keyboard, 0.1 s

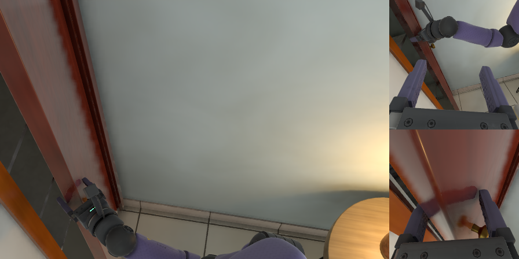R -235 1008 430, -68 21 70, 72 0 69, 61. L -157 929 54, 27 7 96, 89 36 -27, 68. Camera 1123, 4 86 52, 100 -4 0

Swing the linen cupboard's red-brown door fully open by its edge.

R> d6 w1 x9
